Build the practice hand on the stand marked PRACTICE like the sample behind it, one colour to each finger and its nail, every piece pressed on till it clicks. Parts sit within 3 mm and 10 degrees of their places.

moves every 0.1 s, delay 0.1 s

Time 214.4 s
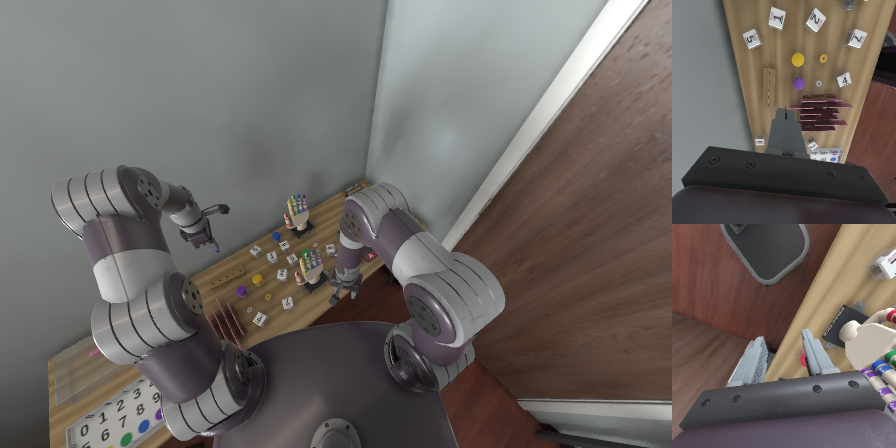C552 R507696327500600500404500528050e516572313 L403659352499600501536501407001e428553303

L555473510500545499500
L555478511500548499500
L554483513500549499500
L554487513500549499500
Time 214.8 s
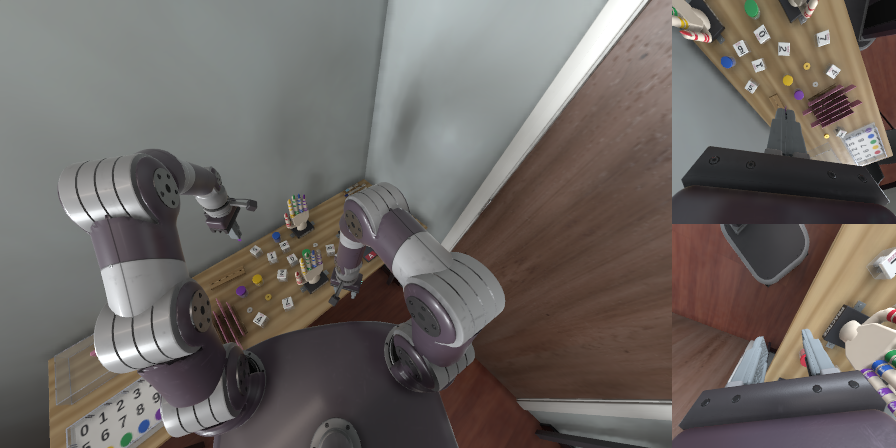C552 R507696327500600500404500528050e516572313 L422649356499600501481501402001e436548301

L554491514500550499500
L554494514500550499500
L554498514499550498500
L554501514499550498500
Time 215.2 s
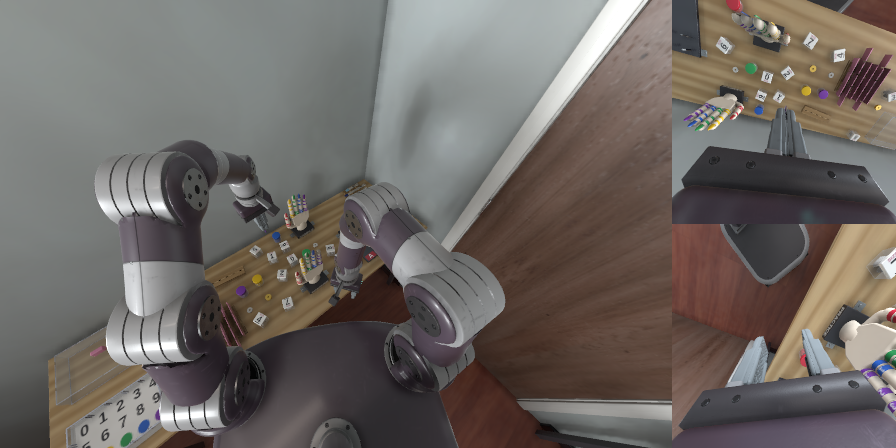C552 R507696327500600500404499528050e516572312 L447645362501600501417501445001e448549303

L554506513500550498500
L554511511501549499500
L553518506500549499500
L551525501500548499500
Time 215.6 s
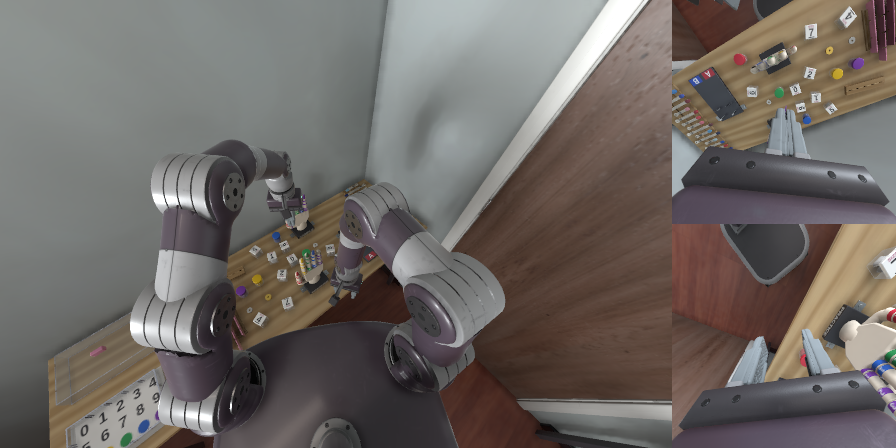C552 R507696327499600500404499528050e516572312 L469649367502600500401502512001e459555309

L544533491500546498500
L534538481500542498500
L520533478500533499500
L509523480500522499500
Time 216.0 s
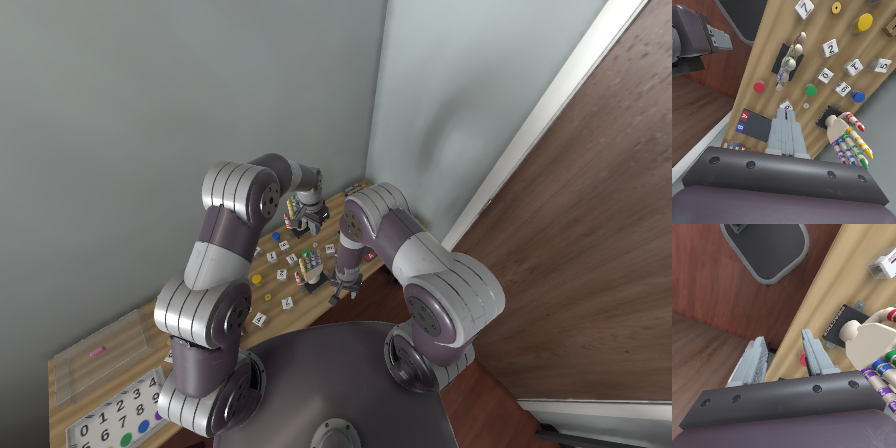C552 R506696327499600500404499528050e515572312 L485663362503600497426504568001e467561312

L503511488500511499500
hold
L500500499500501500500
hold
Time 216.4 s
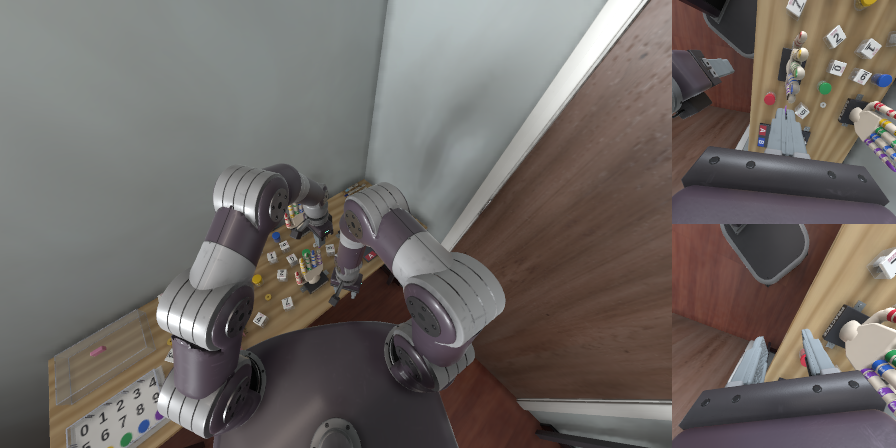C552 R507696327499600500404499528050e516572313 L486667359503600497437504578001e468562312

L500500499
L500507498
L499515498
L498519498
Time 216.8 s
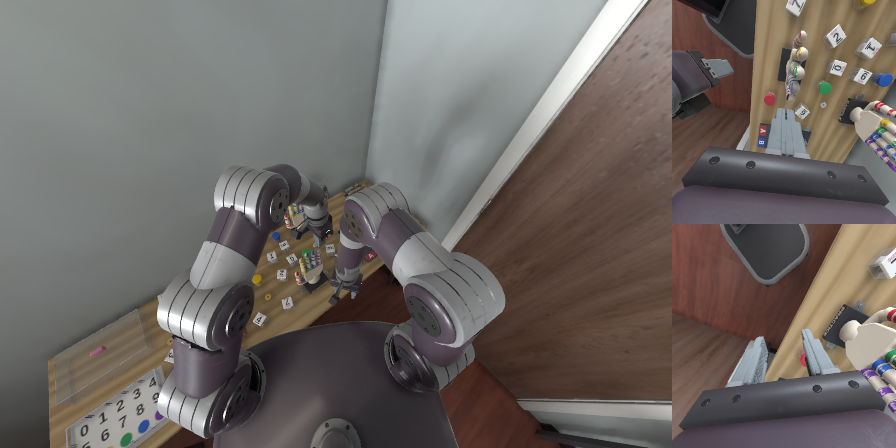C552 R507696327499600500404499528050e516572312 L486670358502600497437504578001e468563313

L498517498
L498512498
L498506500
L498503502
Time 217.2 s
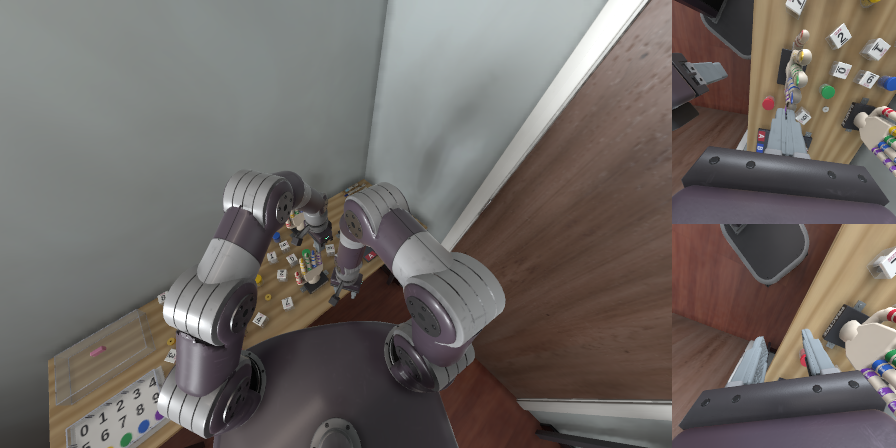C552 R507696327499600500404499528050e516572312 L485676358502600496437504578001e468566315

L497503502
L498505501
L500506499
L500504499
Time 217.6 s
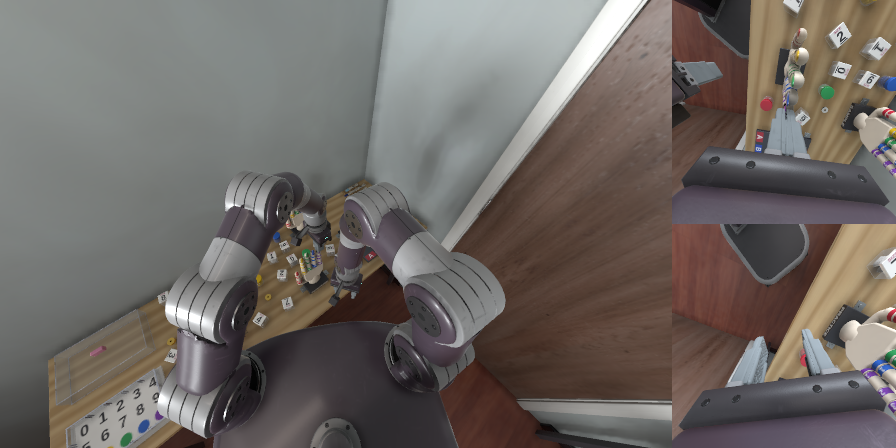C552 R507696327499600500404499528050e515572313 L485678359503600496437504578001e468568316

hold
hold
L501502500
L501504500
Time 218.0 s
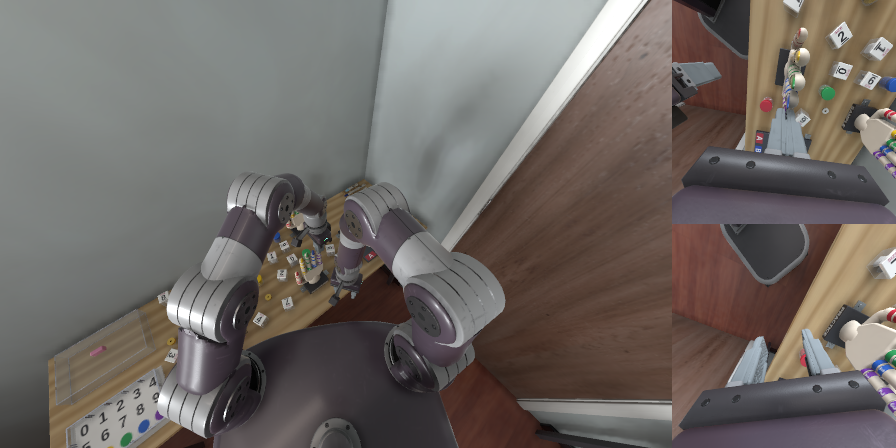C552 R507696327499600500404499528050e516572313 L485679359502600496437504578001e468569317

L500505499
L500505500
hold
hold
L500500500
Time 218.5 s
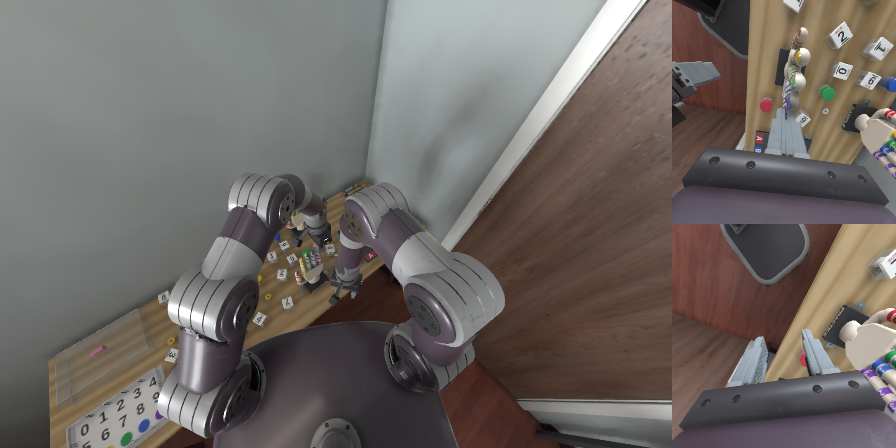C552 R507696327499600500404499528050e516572313 L485679359502600496437504578001e468569317

hold
hold
hold
L500499499500500500500
hold
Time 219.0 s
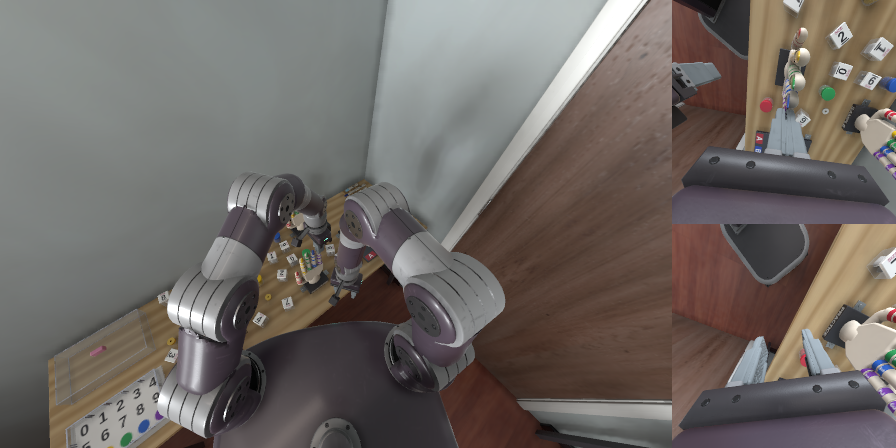C552 R507696327499600500404499528050e516572313 L485679359502600496437505578001e468569317

hold
hold
hold
L500499499501500500513
hold
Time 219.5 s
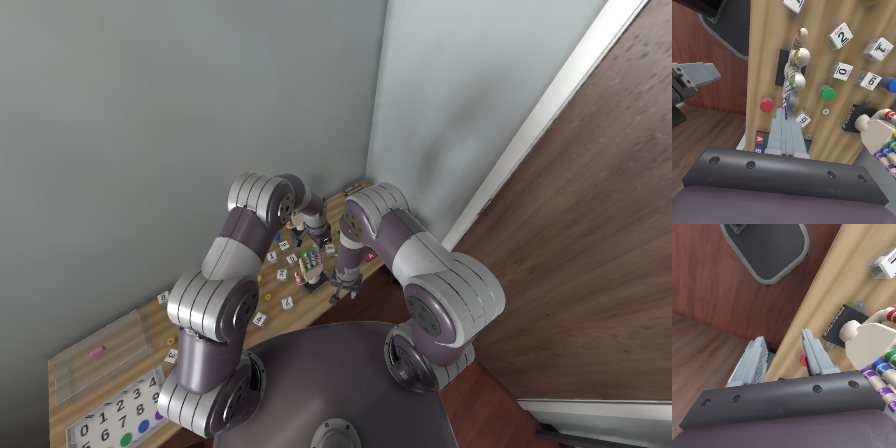C552 R507696327499600500404499528050e516572312 L485679359502600496437505578001e468569317

L500499499500500500500
hold
L500496499
L500490499
L498479500501500500500
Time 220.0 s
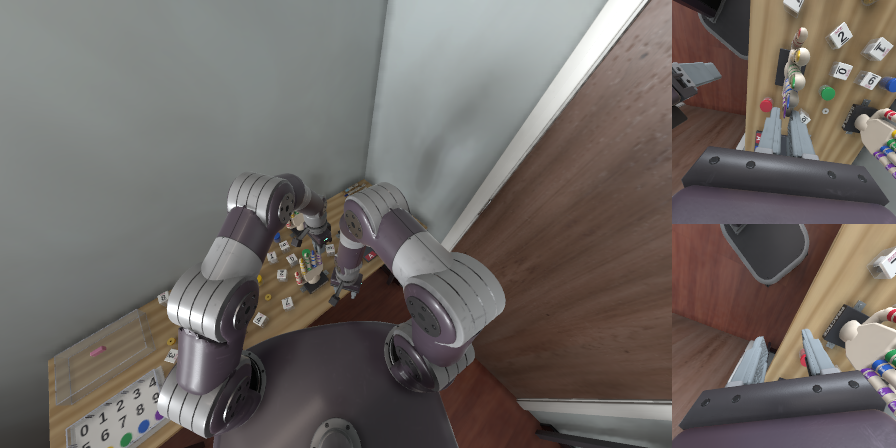C552 R507696327499600500404499528050e516572312 L485678359502600496437504578014e468568316

L493468501
L482464505501501500536
L467466511500502501500
L454478516500502501500
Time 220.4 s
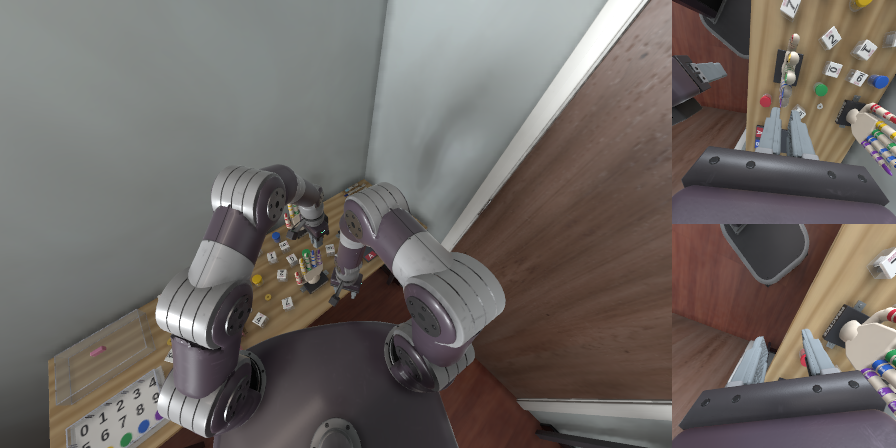C552 R506696327499600500404499528050e515572313 L480666361502600498438503578031e462560312

L447495520501503501500
L446514519501503501500
L448529517501503502500
L452538513501503502500
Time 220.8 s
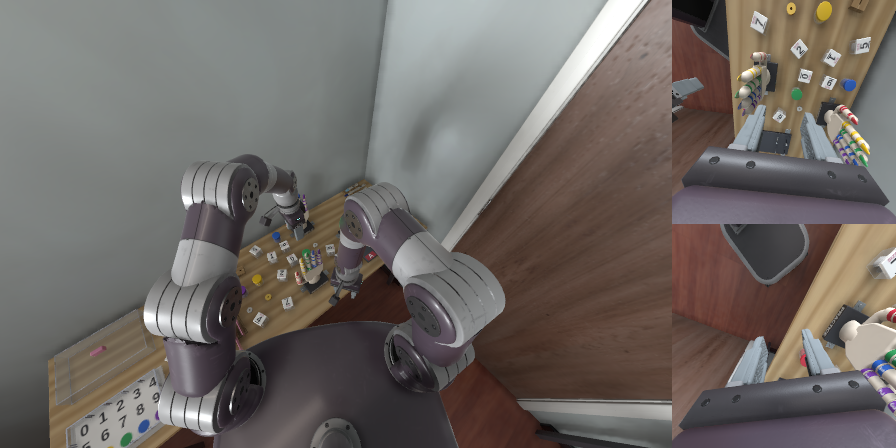C552 R507696327499600500404499528050e516572312 L459666369502600498441502581050e452564317

L456541510
L463536505501501501500
L472526500
L482514498
